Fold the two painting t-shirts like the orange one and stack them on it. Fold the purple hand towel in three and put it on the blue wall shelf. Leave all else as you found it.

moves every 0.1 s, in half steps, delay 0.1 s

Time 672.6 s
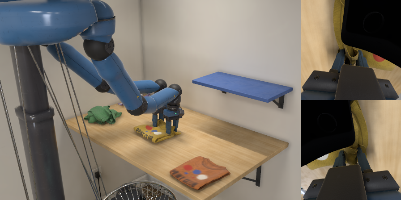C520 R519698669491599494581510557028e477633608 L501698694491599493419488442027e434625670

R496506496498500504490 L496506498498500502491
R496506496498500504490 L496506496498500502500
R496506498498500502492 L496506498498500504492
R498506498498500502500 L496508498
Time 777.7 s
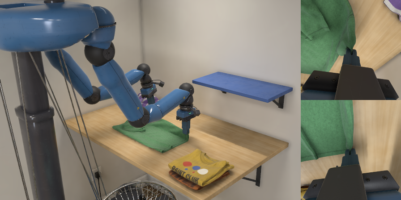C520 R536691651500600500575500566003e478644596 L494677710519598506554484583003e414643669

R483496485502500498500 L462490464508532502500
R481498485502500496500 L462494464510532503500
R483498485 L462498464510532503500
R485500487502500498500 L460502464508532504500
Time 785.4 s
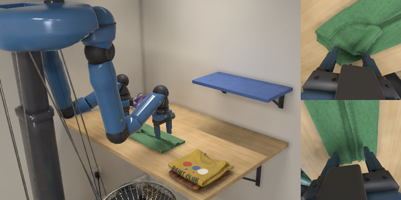C520 R508689641504600503575495566067e457652579 L460686690506600504502504400068e388652654

R496502508 L506504502500534502505
R493502510 L506504504500532502500
R494502508500500500505 L504504504502532502503
R494502508 L506504502502530502500
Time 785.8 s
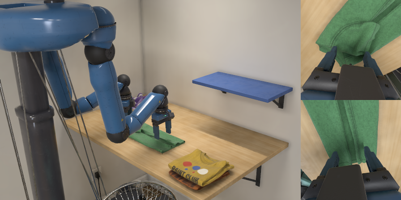C520 R506689643503600503575495566075e458652580 L461688691505600503473505404076e389652655

R496502508498500500503 L506504502500530502500
R496500508 L504504502500528502500
R496500506 L504504504502526502504
R496502506 L504504502502526502500
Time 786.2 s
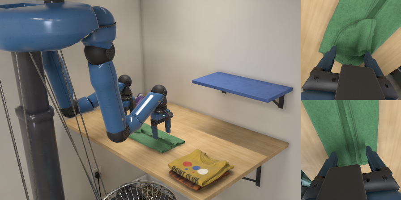C520 R505690645503600502575496566078e458652581 L462689691504600503452505412080e391652656

R496502506500500500504 L504504502500524502500
R496502506 L504504502500522502500
R496502504 L502504502500520502503
R498502504 L502504502500518500500
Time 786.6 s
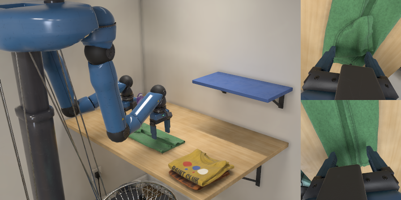C520 R504690646503600502575496566082e458652582 L463690692503600502437504422083e392652656

R498500504 L502502502500516500500
R498500504 L502502500500514502500
R496500502500500502503 L502502500502512500500
R498500502 L502502500502510500500
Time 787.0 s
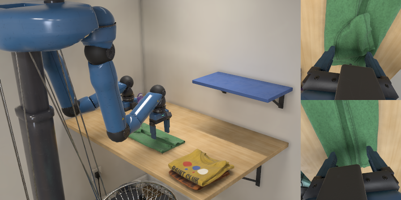C520 R504690647503600502575496566082e458652582 L463690692503600502429503430083e392652657

L500500500500506500500
L500500500500504500500
R498500500
hold
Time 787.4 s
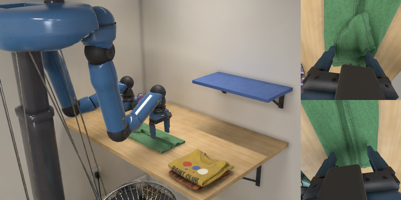C520 R504690647502600502575497566085e458652582 L464691692503600503425504434083e392652657

hold
R500500500
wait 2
R500510500 L500508500498500502500
R500520500 L500520500
R500528500498500502500 L500528500498500502500
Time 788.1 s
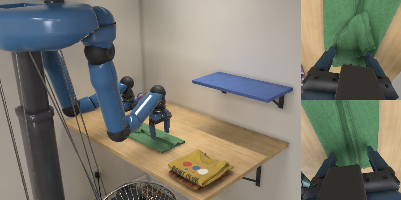C520 R503692647502600502575497566085e458652582 L464692692502600502425503434083e393652657

R500532500498500504500 L500530500498500502500
R500530500498500504500 L500526500498500502500
R500524500 L498522500498498502500
R502512504500496500500 L496514498500494502500
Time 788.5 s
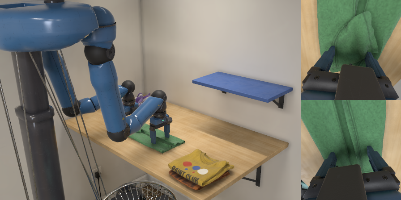C520 R504699647500600500575500566085e458651582 L464698692501600500425501434083e393651657

R506504506500490500500 L492504496500492500503
R509504511500486500500 L489504491500488500503
R511504515500486500500 L487506491500484500503
R513502517500484500500 L485504489500484502503
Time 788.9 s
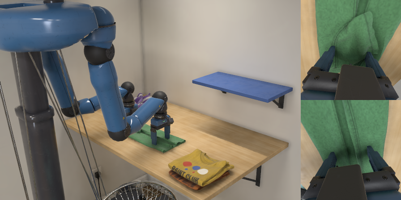C520 R505699649500600500570500572085e460651585 L462699691501600500430501428083e391652656

R513502517500482500500 L485504487500482502500
R511504519500480500500 L483504485500480500497
R511504523500478500500 L483504483500478500500
R513502525500476500500 L483506483498476502500
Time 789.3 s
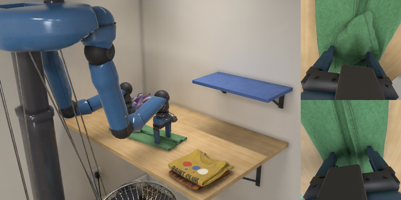C520 R507699653500600500559500581085e462650589 L459699688501600501441501419086e387653654

R513504525500474500500 L483504481498476502496
R512504527500474500500 L483504479500476500509
R510502529500474500500 L483506479500474500500
R508504531500474500500 L485504477500472502500
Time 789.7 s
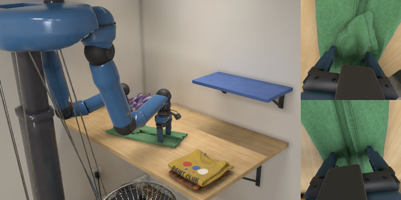C520 R510699658500600500543500590085e465648594 L456699685501600501457501410082e383653652

R508504533500472500500 L485504475498472502500
R506502532500472500500 L487504475498472500500
R504502532500472500500 L489504475500472500500
R504504534500470500500 L490504473500472502500
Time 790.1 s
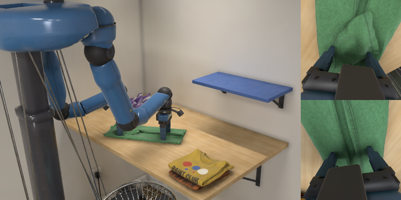C520 R511699665500600500524500597085e468645599 L453699680501600500477501403085e379653650

R502504534502470500500 L492504473498472502500
R500502534502472500500 L494504474498472502500
R500504534500472500500 L494504474500472500500
R498504532500472500500 L495504476500474500500
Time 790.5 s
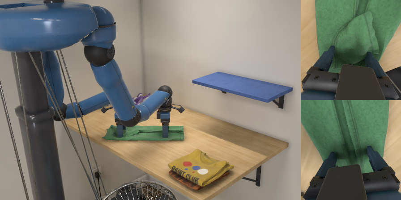C520 R512699672500600500503500600085e470642605 L452699674500600500497500400085e376653649

R496502532500474500500 L497504476498474500500
R494504532500474500500 L499504476498474502500
R494504530500474500500 L501504476500476502500
R492504528500476500500 L503504478500476500500
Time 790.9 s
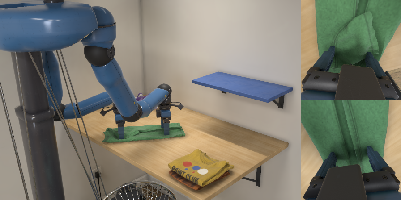C520 R511699679500600500483500599085e472639610 L452699669500600500517500401085e375653649

R492502526500478500500 L503504478498476500500
R490502525500480500500 L503504480498478500500
R491504523500480500500 L503504482500482502500
R493504520502482500500 L503504484500484502500
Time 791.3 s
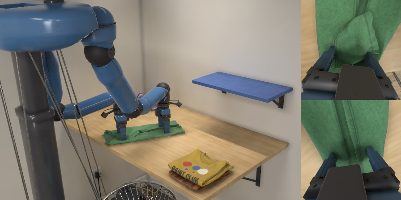C520 R509699684500600500468500595085e472637614 L453699665501600501533500406085e375653649

R493502518502484500500 L503504486498484500500
R491502515500486500500 L505504488498486500500
R493504514500488500500 L505504490500488500500
hold
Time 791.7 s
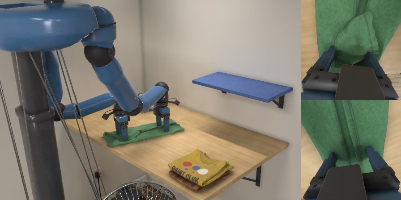C520 R507699688500600500457500590085e472636616 L453699662500600500543500410085e376653649

R498502502
R498492500500498502500 L500494498
R500480500 L498484498
R500468500500500500500 L500472498
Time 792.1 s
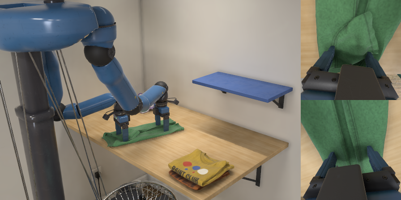C520 R507698688500600500455500589085e472636616 L454698662500600500545500410085e376653649

R500462500 L500464500
R500466500 L500466500
R500474500 L500474500
R500488500 L500486500
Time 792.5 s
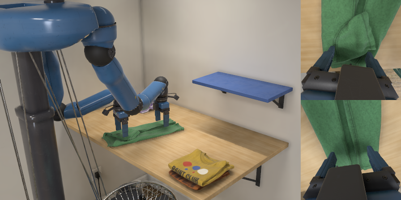C520 R507691688500600500455500589085e472636616 L453691662500600500545500410085e377653649

R500496500
hold
hold
hold
R500490500e500490502 L500490498e500490500
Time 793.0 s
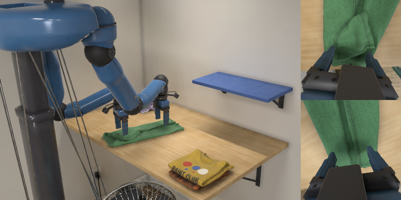C520 R507690688500600500455500589085e472636616 L454690662500600500545500410085e377653649

R500476500e500476502 L500476500e500476500
R500468500e500468500 L500468500e500468500
R498474500e500472500 L498474500e500472500
hold
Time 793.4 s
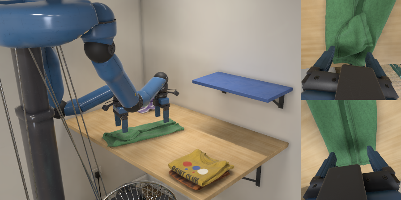C520 R507684688500600500455500589085e472630617 L454685662500600500545500410085e378648649

R500498500
L500500500
hold
hold
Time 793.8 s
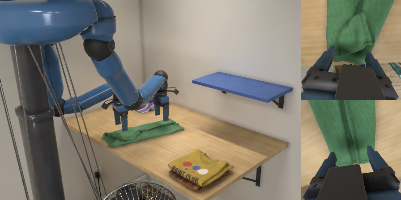C520 R507684688500600500455500589085e472630617 L453684662500600500545500410085e377647649

R498498494500504500500 L498498500500502500500
R497498488500508500497 L496498502500506500497
R495500484500510500500 L494500502500510500500
R493500482500512498500 L492500502500512500500
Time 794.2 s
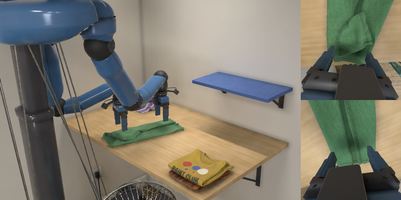C520 R507684687500600500459500591085e471631615 L453684662500600500542500409085e377647649

R491500477502516498500 L490500503502514498496
R490500473502520500496 L488500505502516498496
R488500471500522500500 L488500505502520498500
R486500469500522498497 L486500505502522500497
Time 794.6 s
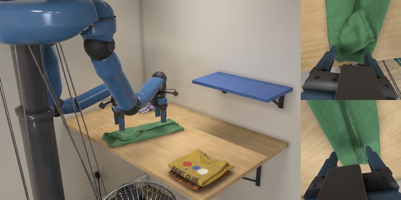C520 R505684681501600501471499596078e469635609 L451684663501600501531501405078e374647648

R482500469502524498500 L486500505500522500500
R478500467502528498496 L486500505500524498497
R476500464500528498500 L486502505502526498500
R474500464500530500497 L484502507502526498496
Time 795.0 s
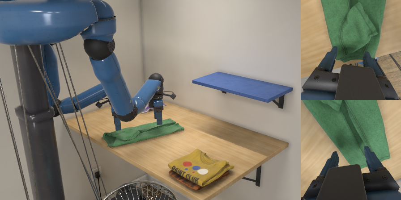C520 R501684674503600502491498600071e464640601 L447684664503600501513501401072e370647648

R470500464502530500500 L484502507502528498500
R468500464502532498496 L484502505502528498496
R466502462502532498500 L486502505502528498500
R464502462502532498496 L486502507502530498497
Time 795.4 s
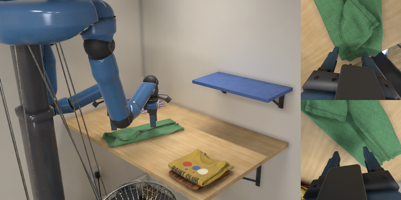C520 R494684666504600503515496599064e459643592 L444685665504600502492503400064e366647646

R462500464502534498500 L488502507502530498500
R460500464500534500497 L488502505502530498496
R458502463500532500500 L486504505502532500500
R456504467502532500496 L488506505502536500496
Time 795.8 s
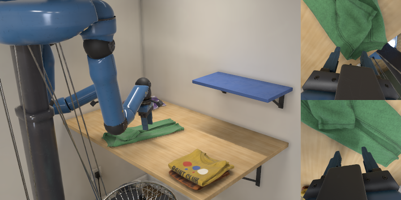C520 R486684658506600503539495592057e454646583 L441685667506600502469504405057e362646645

R452506469502532502500 L490506505502536500500
R450508471500532502497 L488508505502534502497
R448512473500530502500 L490510505502534502500
R447514477502530502497 L490510503502534502497
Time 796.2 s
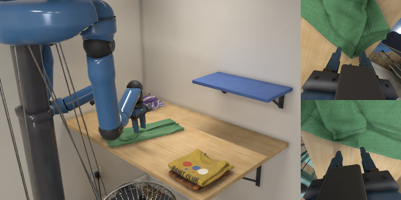C520 R475686651506600502561494579050e450647574 L438687668506600502444505417050e360646644

R447514479502528502500 L490510503502532502500
R447512481502526502500 L492510504502530500500
R449514483500526502500 L494512504502528500500
R453514485500524502495 L494512504502526502495
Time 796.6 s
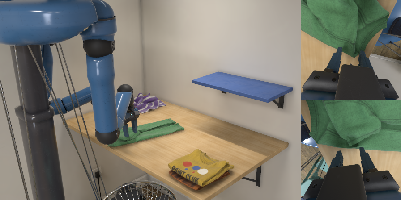C520 R463689646506600503576494565047e448647567 L437689669506600502426505433047e359645643

R455512489502520502500 L494510504502524502500
R459510489502518502500 L496508504502522500500
R465510490500518502500 L496508502500518500500
R468508492500514502500 L496506502500514500500
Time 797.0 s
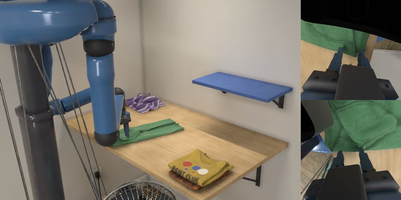C520 R454691644506600502585494552042e448647564 L435692670505600502415505448042e358645642

R474508494500510502500 L498504502500512500500
R480506495502508502497 L498504500500510500497
R490502497500506500497 L500502500500506500497
R496500500500502500497 L500500500502502500497
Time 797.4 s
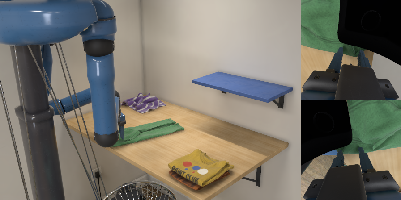C520 R449693642505600502589495545041e448647562 L435693670505600502411505455042e357645642

L500500500500500500497
hold
hold
hold
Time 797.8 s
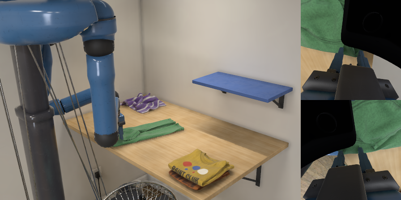C520 R448693643505600502589495545039e448647562 L435693670505600502411505456039e357645642

R500506500 L500506500
R500514500 L500514500
R500522498 L500520500
R500524498 L500524500
R500522500 L500522500
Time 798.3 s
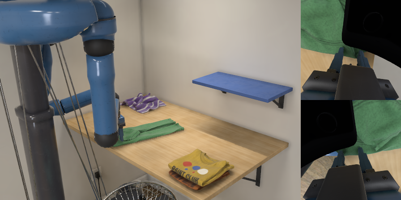C520 R448697642505600502589495545039e448647562 L435696670505600502411505455039e357645642

R500518500500500500492 L500518500502500500492
R500510500 L500512500
R500506500
R500506500500500500490 L500504500500500500490
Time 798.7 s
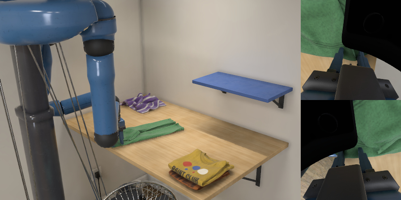C520 R448699642505600502589495545038e448647562 L435699670505600502411505456039e357645642

R502504500500500500494
hold
hold
hold
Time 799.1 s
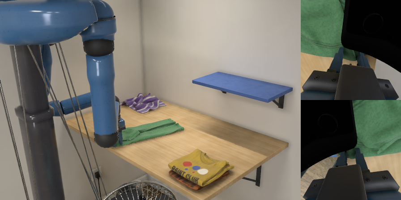C520 R448699642504600502589495545026e448647562 L435699670505600502411505456032e357645642

L498504500498500500497
hold
hold
hold
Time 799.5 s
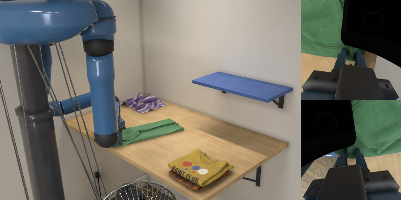C520 R448699642504600502589495545026e448647562 L435699670505600502411505456027e357645642

R502504500500500500492 L500504500500500502490
L500504500500500502490
hold
hold
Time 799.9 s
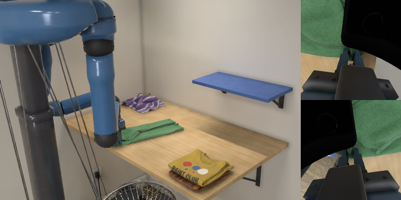C520 R448699643504600503589495545018e448647562 L435699670505600502411505456018e357645642

R500504500500500498493 L498504500500500500494
hold
hold
hold
R500504498498500500495 L500504500500500500495
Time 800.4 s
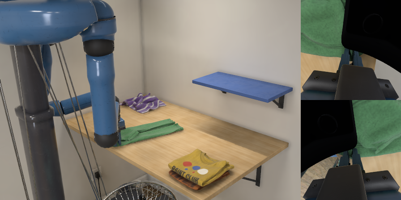C520 R448699643505600503589494544012e448647561 L435699670505600502411505456012e357645642

hold
hold
hold
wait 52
R496496498 L494496500
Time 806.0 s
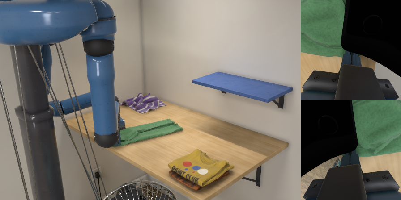C520 R448699643505600502589494544006e448647562 L435699670505600502411506455007e357645642

R492490496 L490490497
R486488493 L486488493
R483488491500500500495 L483488491
R479492489 L479490489
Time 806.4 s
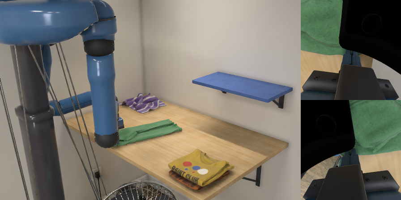C520 R446697641505600502589494544005e449647561 L432697668505600502411505455006e354644641

R477496487 L475496488
R477498487 L477498489
R481498489 L481498491
R488500495 L490498495
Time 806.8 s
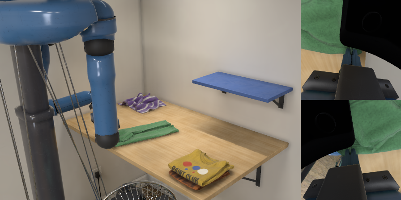C520 R441696638505600502589494545003e449647559 L427696666505600502411505456006e349642640

L496500498
R500500500
hold
R500498500
R502490502502500498500 L504490502500500498500
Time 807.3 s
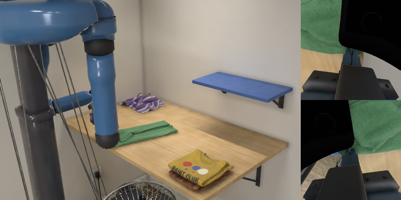C520 R441696638505600502589495544003e450647559 L427696666505600502411505456006e348642640

R506478502502500496500 L508478504502500496500
R510470505502500494500 L512470505504500494500
R514468507504500492500 L514468505504500494500
R517466509504500492500 L515466509502500492500
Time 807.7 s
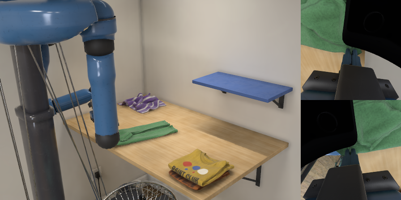C520 R442691639508600504589491544003e450647559 L429691666508600504411509456006e348642640

R522464507503500490500 L519462511505500490500
R525462510505500490500 L525462512505500490500
R527462512505500490500 L529462512504500492500
R533462516503500490500 L535462516504500492500
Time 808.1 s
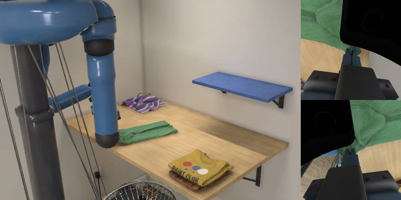C520 R447683641515599508588484544003e449647561 L434683669515599507412517456006e351643641

R539462518502502492500 L539462518504502492500
R545464521504502492500 L547464521502502492500
R551468523505500490500 L551468523502500492500
R553476523 L553476525502500494500
